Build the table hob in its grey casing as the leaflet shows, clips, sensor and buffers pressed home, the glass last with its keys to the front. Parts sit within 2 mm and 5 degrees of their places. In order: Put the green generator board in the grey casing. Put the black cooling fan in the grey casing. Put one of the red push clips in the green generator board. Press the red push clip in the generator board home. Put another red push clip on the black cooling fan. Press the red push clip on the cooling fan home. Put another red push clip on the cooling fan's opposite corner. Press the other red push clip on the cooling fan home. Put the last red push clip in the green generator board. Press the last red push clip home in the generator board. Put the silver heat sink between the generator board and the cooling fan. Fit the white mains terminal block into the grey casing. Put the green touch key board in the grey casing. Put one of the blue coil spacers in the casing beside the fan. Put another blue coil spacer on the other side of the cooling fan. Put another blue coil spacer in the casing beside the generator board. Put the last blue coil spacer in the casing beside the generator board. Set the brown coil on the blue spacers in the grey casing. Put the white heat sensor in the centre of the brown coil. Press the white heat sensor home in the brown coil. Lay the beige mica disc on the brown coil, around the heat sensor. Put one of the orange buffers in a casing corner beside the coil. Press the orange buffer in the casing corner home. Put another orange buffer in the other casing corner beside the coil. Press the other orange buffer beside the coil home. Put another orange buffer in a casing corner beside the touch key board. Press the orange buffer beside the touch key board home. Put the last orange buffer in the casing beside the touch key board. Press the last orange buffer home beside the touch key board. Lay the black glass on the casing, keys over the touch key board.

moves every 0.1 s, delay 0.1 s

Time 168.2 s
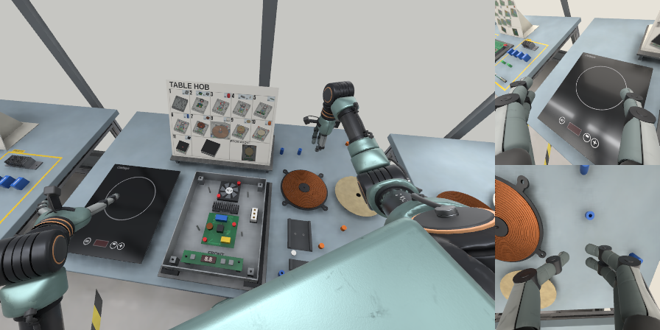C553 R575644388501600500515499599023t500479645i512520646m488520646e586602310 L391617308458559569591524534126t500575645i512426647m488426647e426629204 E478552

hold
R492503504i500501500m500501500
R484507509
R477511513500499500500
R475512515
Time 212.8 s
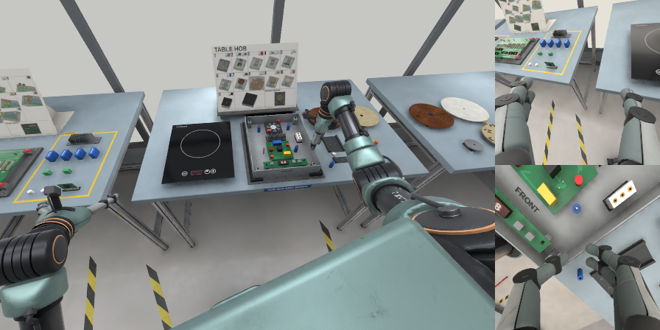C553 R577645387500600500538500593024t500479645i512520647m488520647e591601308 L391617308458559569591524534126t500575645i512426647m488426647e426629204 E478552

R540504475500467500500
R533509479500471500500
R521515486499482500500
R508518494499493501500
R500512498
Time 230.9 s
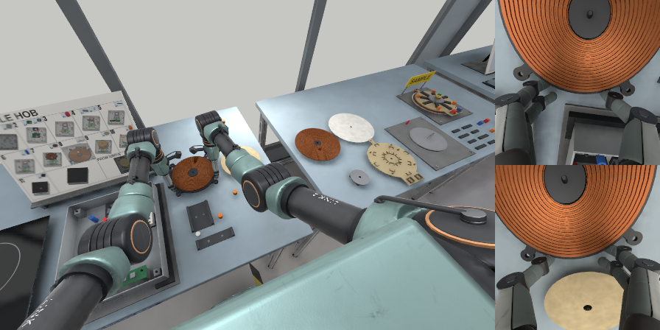C553 R468662373496600498474501597070t500456646i512547647m488539646e514597307 L425662355504600502548500412069t500543646i512452647m488460647e439598276 E478552

R498478496t500501500m500503500 L504479499t500499500i500504500
R497476497t500500499i500496500 L504476499t500499500
R497475497 L504475500
R497475497 L504475500m500499500
R497475497m500501500 L504475500t500499500
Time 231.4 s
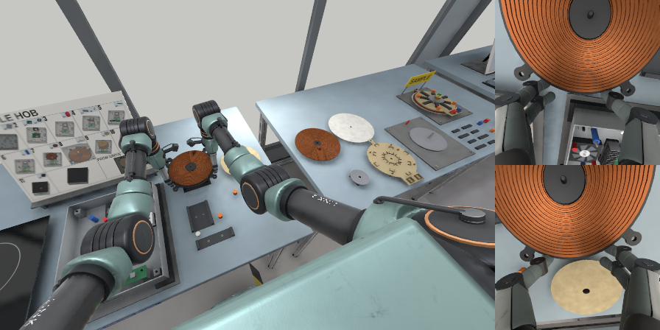C553 R468651373496600498474501597072t500455645i512547647m488542646e513597306 L425651355504600502548500412072t500544646i512452647m488458646e440598276 E478552

R497480497t500500501 L504480499
R498489497i500497500 Lm500499500
R498495497 Li500503500
hold
hold
Li500504500 B499503500
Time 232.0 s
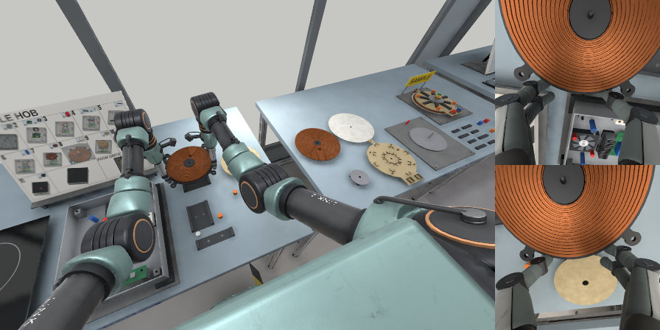C553 R468646373496600498474501597073t500454646i512546647m488543646e513596306 L425647355504600502548500412072t500544646i512452647m488457646e440598276 E478552

Lm500501500 B495510500
Lt500498500 B491519500
B486530500
B481539500
B477548500
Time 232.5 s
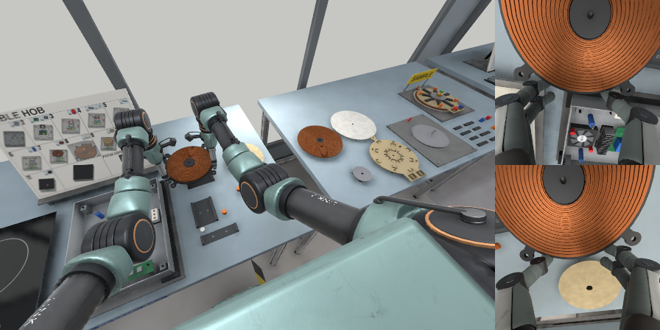C553 R467647372495600497474501597073t500454646i512546647m488543646e510596303 L425646354503600502548500412072t500544646i512452647m488458647e438598273 E478552

Lt500499500m500499500 B475554500
B473557500
B472559500
B472560500
Lm500501500 B473559499
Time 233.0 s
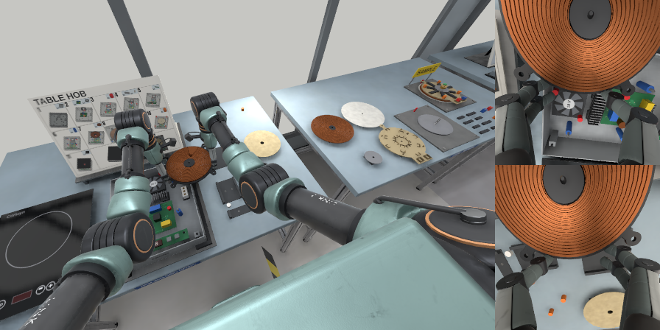C553 R468646372496600498474501597073t500454646i512546647m488543646e510596303 L425646355504600502548500412072t500544646i512452647m488457646e438598274 E478552

Lt500498499i500505500 B474554500
B476549500
B479544500
Lt500498500 B484535500
Lt500499500i500504500 B488527500
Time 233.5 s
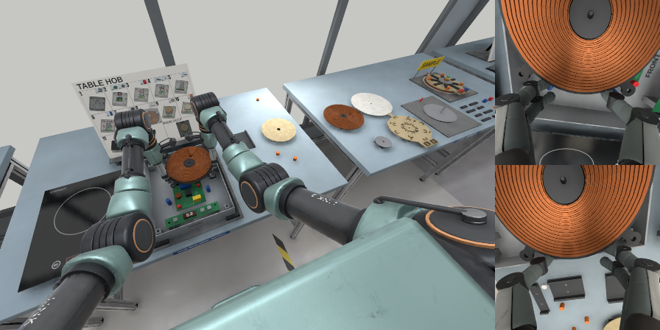C553 R468646373496600498474501597073t500454646i512546647m488543646e512596306 L425646356504600502548500412072t500544645i512453647m488458647e440598276 E478552

Lm500499500 B492516500
hold
hold
hold
Li500503500
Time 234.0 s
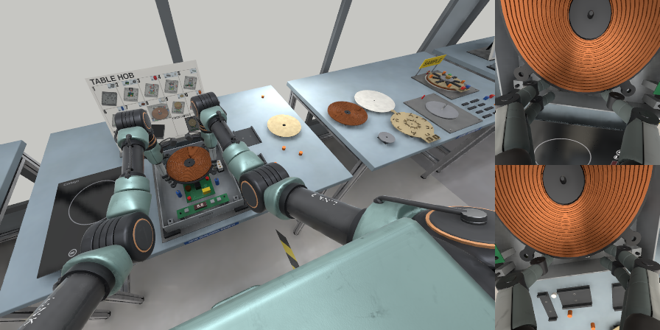C553 R468647373496600498474501597073t500454646i512546647m488543646e513596307 L425647355504600502548500412072t500544645i512453647m488457647e440598277 E478552

hold
hold
hold
hold
hold
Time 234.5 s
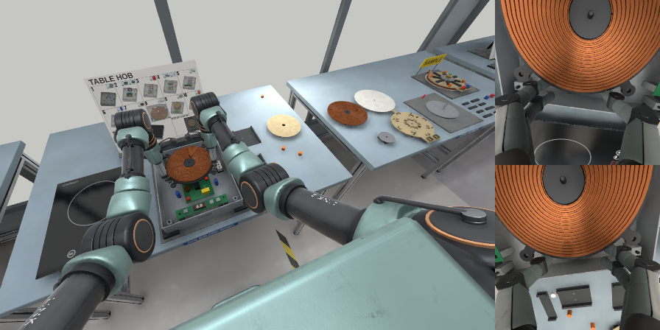C553 R468646373496600498474501597073t500454646i512546647m488543646e513596307 L425646355504600502548500412072t500544645i512452647m488457647e441598277 E478552

R498503497 L505503500
R498509496499500501500 L504508498500500499500
R498512495 L504511497499500499500
R498510495 L504511498
R498506496 L505506499
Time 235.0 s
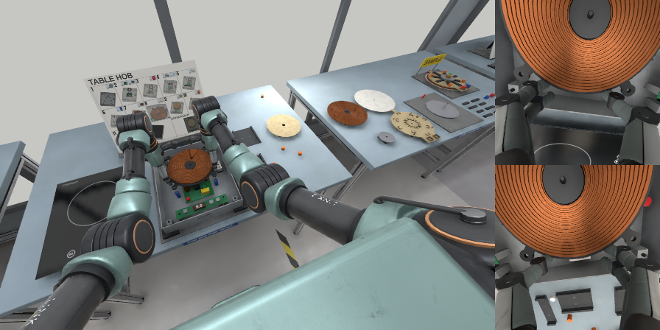C553 R468651372496600497474502597073t500454646i512546647m488543646e513597306 L425651355504600501548499412072t500544645i512452647m488457646e440598276 E478552

hold
hold
hold
R497499497 L504500499
R497501496 L504502499501500499500
R497502497 L504503499
